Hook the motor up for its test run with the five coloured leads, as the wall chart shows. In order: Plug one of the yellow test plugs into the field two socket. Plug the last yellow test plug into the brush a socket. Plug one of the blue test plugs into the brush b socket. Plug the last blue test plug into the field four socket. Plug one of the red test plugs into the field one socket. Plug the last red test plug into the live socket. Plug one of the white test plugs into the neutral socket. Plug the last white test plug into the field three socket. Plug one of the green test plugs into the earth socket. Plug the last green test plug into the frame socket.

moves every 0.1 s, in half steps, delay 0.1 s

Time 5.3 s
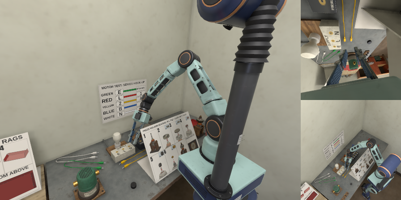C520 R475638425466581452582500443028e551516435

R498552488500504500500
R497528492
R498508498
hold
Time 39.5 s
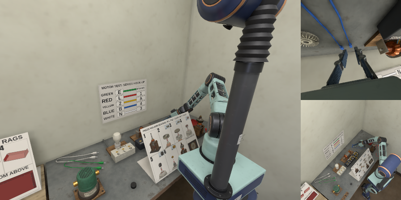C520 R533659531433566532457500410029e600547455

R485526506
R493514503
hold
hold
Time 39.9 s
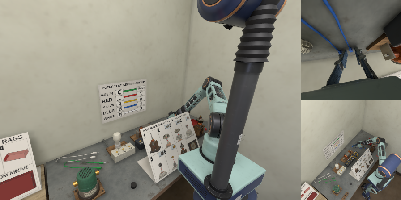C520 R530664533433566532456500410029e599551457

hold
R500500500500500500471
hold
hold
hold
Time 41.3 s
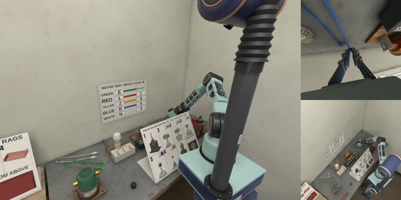C520 R529655533437568537450500414011e598543454

R484496500494534487500
R486504496492534489500
R494504489490534488500e538522500
R502496484487534490500e523508497
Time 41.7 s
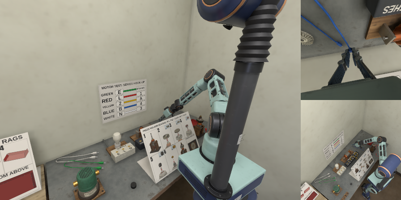C520 R526654533454576547429501429011e598539452

R507488479485532490500e489480494
R513482468481530489500
R517476464480528487500
R524472459475528488500
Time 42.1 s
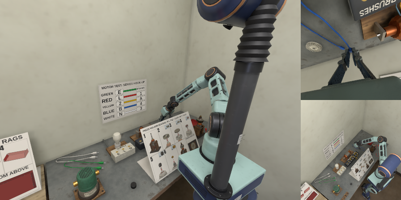C520 R528650527472584546414500448011e598536451

R522470459473528490500
R519472464475526490500
R513474468473526492500
R508478473473526494500
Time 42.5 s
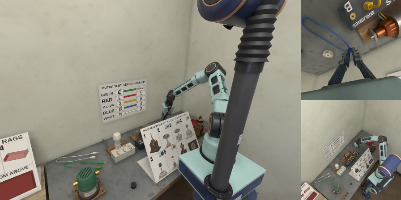C520 R533644518487593534405499468011e596528448

R505482479473524494500
R503482478472524496500
R505482477470524496500
R508484473468520495500
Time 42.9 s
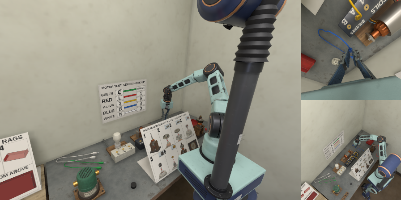C520 R534640513496599515401498487011e594529449

R511484469466518495500
R513482469466518497500
R513484469466516499500
R508482473465514501500
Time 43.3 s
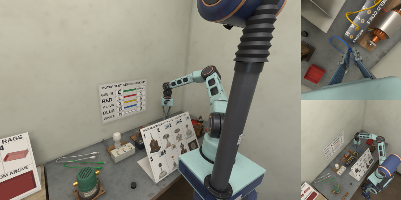C520 R537635505498599487400499503011e592535452

R503480476465514501500
R499480482465514503500
R494482485467516505500
R492484489467516505500
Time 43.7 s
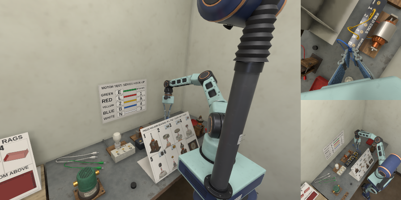C520 R537631501492592462401498515011e589544456

R489486492465514505500
R487500494465514505500
R487516494469512506500
R491544495479508503500
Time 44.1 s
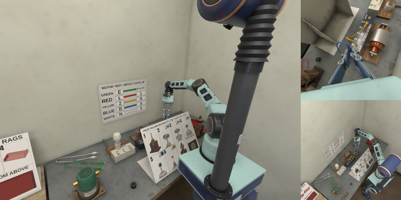C520 R534630499483579441403499525011e580560461

R495566495490504501500
R498564500
R499548504
R500526502
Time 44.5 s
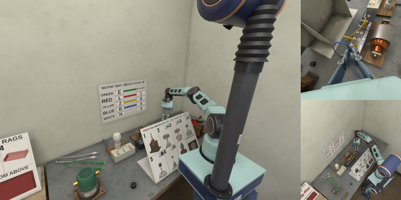C520 R533643499482576438404500527011e576571462

hold
hold
hold
hold
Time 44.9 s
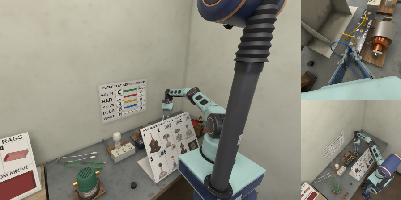C520 R533644499482576438404500527011e576571462

R500504500
R500508500
R500508500
R502508500
R500510500
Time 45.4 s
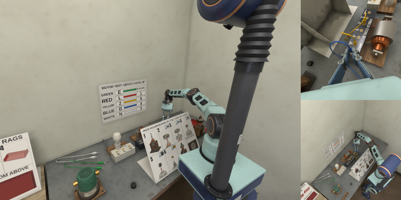C520 R533645499482576438404500527011e576572462

R498510500
R498510498
R500510498
R502510500
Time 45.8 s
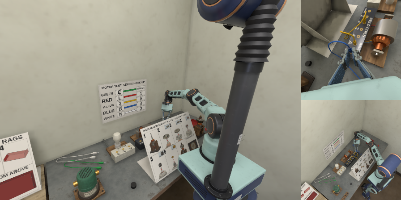C520 R533647499482576438404500527011e576573462

R500512502
R500512502
R500514502
R500514502
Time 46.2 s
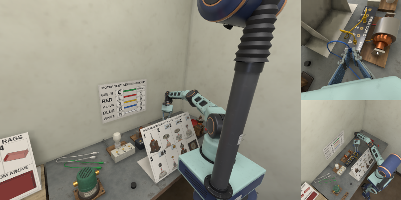C520 R533649499482576438404500527011e575575462

R500518502
R500520500
R500520500e508516501
R500520500
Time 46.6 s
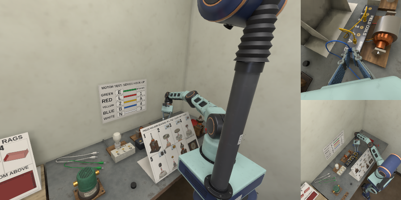C520 R533650499482576437404499527011e575577462

R500500500500500500500e502490500
hold
hold
hold
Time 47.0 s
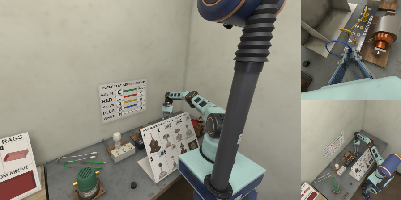C520 R534650499482576437404499527011e575576462

hold
hold
R500500500502500498518
hold
R500500500500500500500
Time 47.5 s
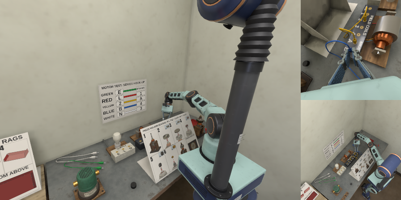C520 R533650499482576438404500527016e576575462

hold
R499494504502500498500
R502474514513500496500
R504456527523500495500
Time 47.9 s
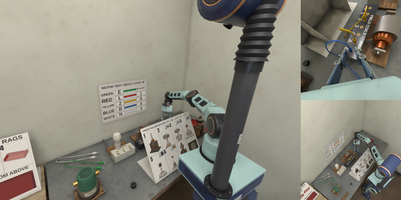C520 R533649499483578439404500527029e577572462

R507452535529496494500
R506464539531492492500
R505480537531490492500
R506494531531488492500
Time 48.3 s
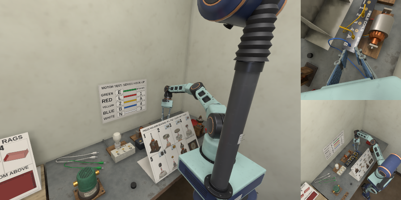C520 R535640507489590457403499523029e582557461

R506502527533486495500
R504504525533486495500
R503504523533486495500
R503506523533486497500
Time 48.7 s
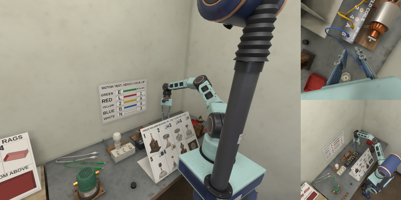C520 R536641513497598480401500513029e586546457

R503508523535486499500
R505508523535484499500
R503506519532484503500
R506506515529484506500
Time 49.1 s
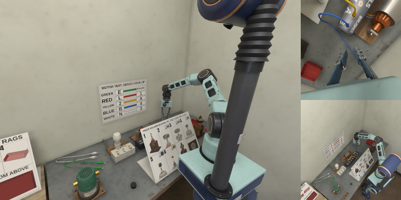C520 R536643518499600506400499500029e590536453

R506504513529482508500
R506498513529480510500
R506494513527478510500
R508492513525478508500
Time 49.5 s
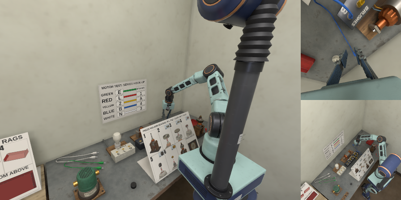C520 R538643521490596527401494485029e597529448

R508490513525476506500
R508488515523474505500
R510490518523472505500
R509496522524472503500
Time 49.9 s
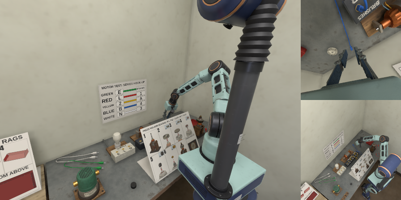C520 R539641524479589542406494465029e602525444

R505504521520474501500
R499516522516478502500
R497532522512484502500
R495536520508490501500
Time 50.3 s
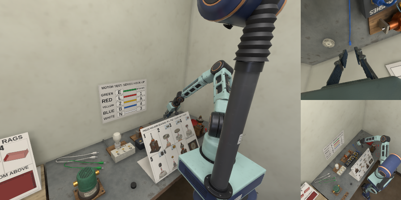C520 R540643529469582549415499448029e602528445

R496520512
hold
hold
R500500500
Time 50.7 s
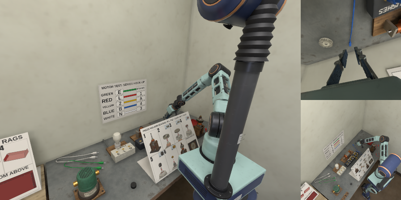C520 R539647531467580550416500445029e602530447

hold
hold
R499510508507492505504
R498522514514482512500
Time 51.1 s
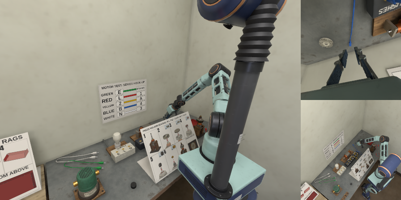C520 R539647531467580550417500445029e605532447

R499532522518478515500
R496538528518478515500
R490546529513484510500
R482552526507492505500
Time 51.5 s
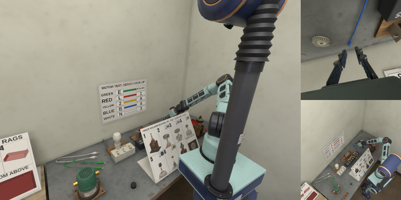C520 R538655536452570553426500433033e618552450

R483546520
R488534514
R493516507
hold
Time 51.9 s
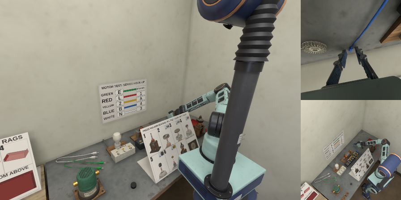C520 R535664540449568553428500431033e617562452

hold
hold
R500502500500500500467
hold
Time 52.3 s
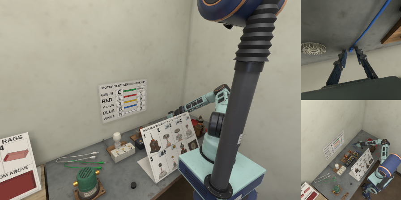C520 R535664540450568553428500431033e617562452

hold
hold
hold
hold
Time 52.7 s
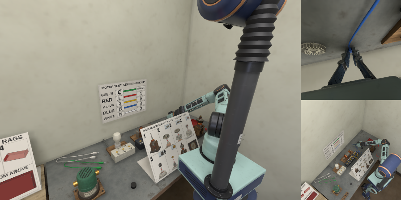C520 R535664540450568553428500431011e617562452

hold
hold
R498472500
R498444498
R501430482495494495500
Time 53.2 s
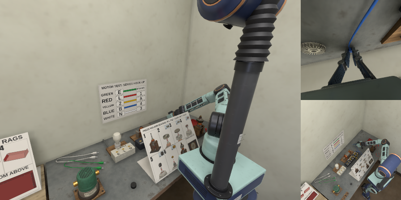C520 R535660540449568553427500431011e617556451

R501430468490486488500
R498436455484482484500e348340478
R496442443481478479500
R495450439479478475500
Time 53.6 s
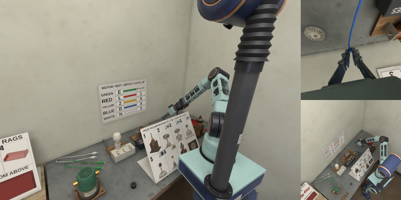C520 R534646532450576542436500423011e591526447

R494454443480480473500
R492456446480482469500
R491456450481484467500
R489460452481486465500
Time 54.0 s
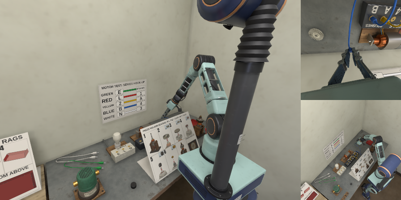C520 R533635520462589524448501415011e567513437

R491464454483488465500
R490470456485488465500
R491472454485486465500
R486478456485486465500
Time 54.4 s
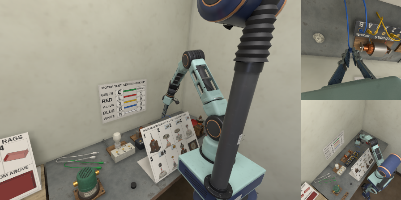C520 R531628511481598512455502411011e554510431

R484480457485486463500
R480480457487486464500
R474480458489488464500
R472480459489488464500
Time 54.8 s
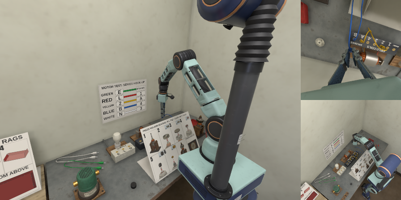C520 R527622500509600500466503406011e539512424

R469482461487488464500
R469488463489488464500
R469498465489488464500
R467510465489488464500
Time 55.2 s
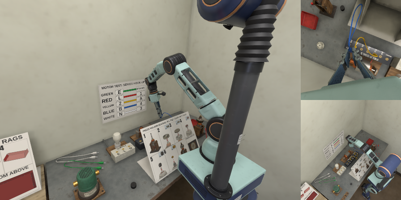C520 R520619491536593494476503403011e526520421

R468522467491486464500
R470540471491486466500
R471558476490488468500
R480574485493492477500
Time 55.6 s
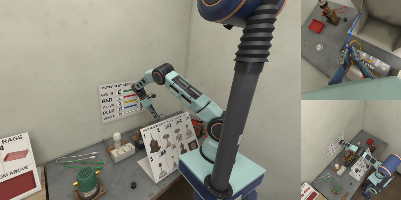C520 R513625484560580493487501401011e512536421

R490580497498496488500
R498568502
R500552500
R500532498
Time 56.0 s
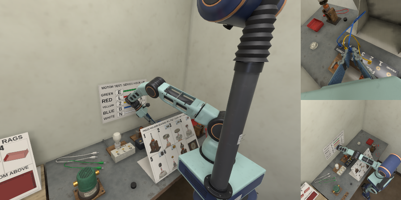C520 R511640483567574493489500401011e508548423

hold
hold
hold
hold
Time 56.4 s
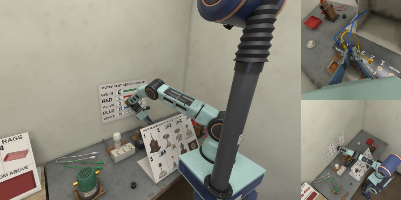C520 R511644483566575493489501401011e508549424

hold
R500502500
R502506498
R502508498
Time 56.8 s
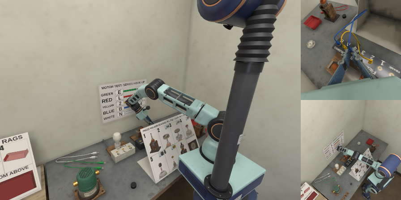C520 R511644483566575493489501401011e508549424

R500508498
R500508498
R500508498
R500508498
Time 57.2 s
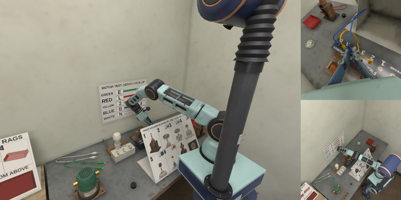C520 R512646482566575493489501401011e508550424

R500510500
R500510500
R498510500
R498512500
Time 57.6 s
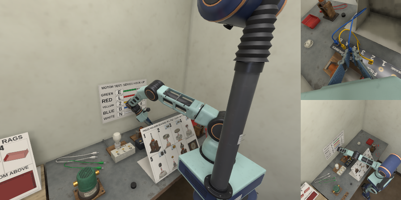C520 R512648482567574493489500401011e507552424

R498514500
R498512500
R498514500
R498516498
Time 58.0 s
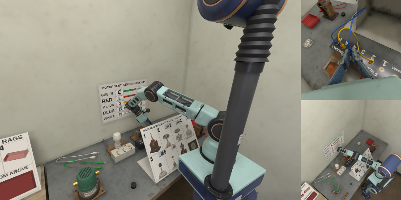C520 R512649482567574493489501401011e507553424

R498518500
R498516500
R500518500
R500502502500500500500
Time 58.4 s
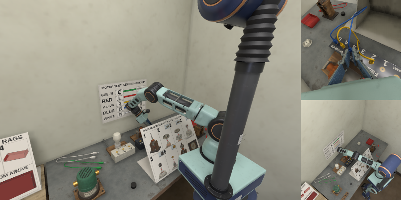C520 R512650482567574493489501401011e507554425

R498502500500500502500
hold
hold
hold
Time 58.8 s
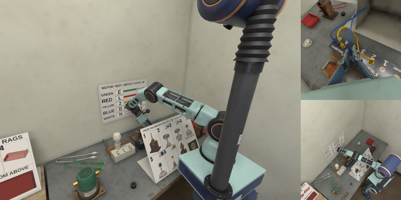C520 R512650482567574493489501401011e507554424

hold
R498502500500500502518
hold
R500500500500500502500
hold
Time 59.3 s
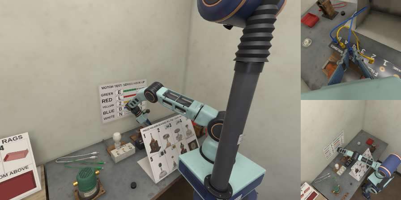C520 R512651482567574493489500401027e507553424

R498496500
R488474502
R475444504
R473420504500492502500
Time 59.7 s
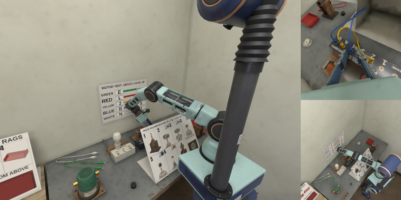C520 R511648483566574493489500401029e507553424

R479410505499482506500
R490414511501474508500
R502426516501468508500
R523432526501466508500
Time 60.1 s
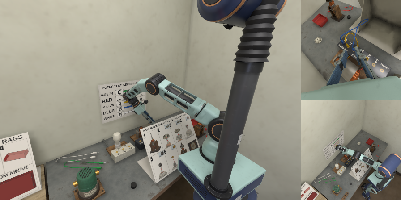C520 R506628485563578504505500400029e510535417

R544434531501464510500
R564438536501468508500
R577442538499472508500
R586452537499476506500
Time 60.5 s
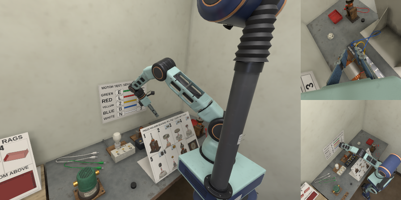C520 R517614492554582519530502405029e522515411

R594458534499478504500
R599466527499480504500
R604474519499482504500
R605482513499482504500
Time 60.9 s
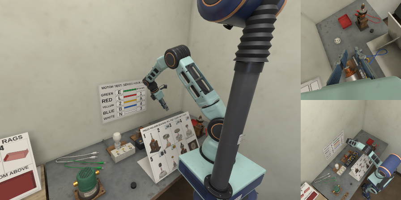C520 R538605499547584527546503411029e536503408

R603486511499482504500
R602488509499482504500
R604488507501484504500
R603490501501484504500
